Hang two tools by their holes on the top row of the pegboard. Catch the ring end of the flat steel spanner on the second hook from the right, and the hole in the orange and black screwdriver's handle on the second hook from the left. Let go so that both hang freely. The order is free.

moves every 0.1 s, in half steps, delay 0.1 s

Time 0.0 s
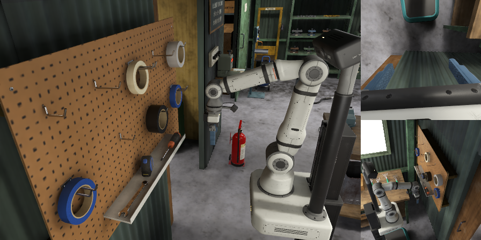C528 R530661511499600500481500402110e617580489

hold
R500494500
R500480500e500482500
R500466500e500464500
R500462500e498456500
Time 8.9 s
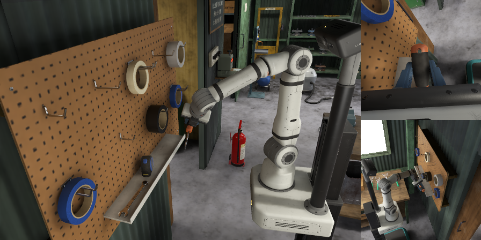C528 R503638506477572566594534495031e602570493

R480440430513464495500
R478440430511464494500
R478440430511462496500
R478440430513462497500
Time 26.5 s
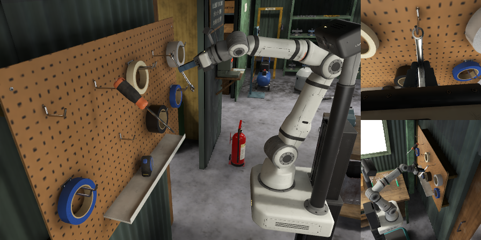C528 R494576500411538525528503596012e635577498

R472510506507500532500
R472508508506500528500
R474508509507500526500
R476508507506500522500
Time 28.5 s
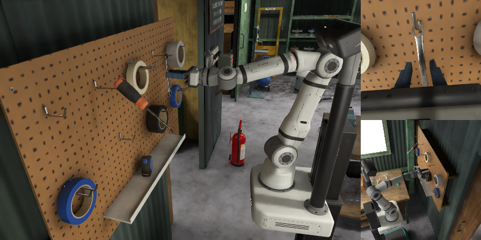C528 R483580503404495527526504596034e631575496

R554502485
R572504481
R581502477
R578502478
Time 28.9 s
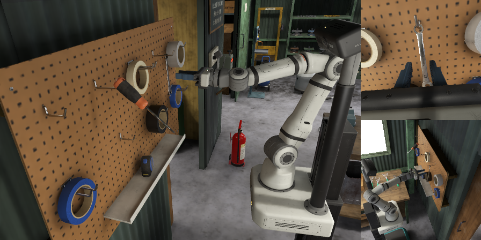C528 R494581500404495527527505596034e640579499

R561504483
R541504489
R520502494
R507500497
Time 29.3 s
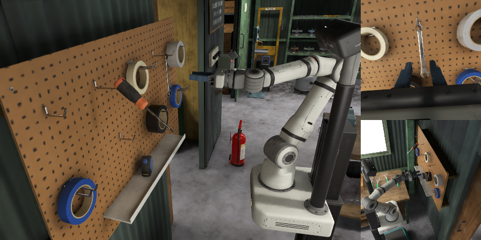C528 R506582496404495527527505596034e650585509

hold
hold
hold
hold
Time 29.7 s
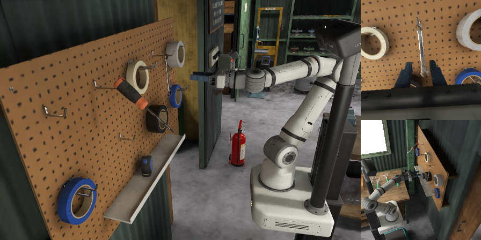C528 R506582496404495527527505596034e651585510

hold
hold
hold
hold
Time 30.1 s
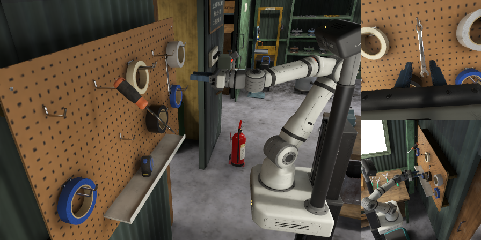C528 R506582496404495527527505596034e651585510

done
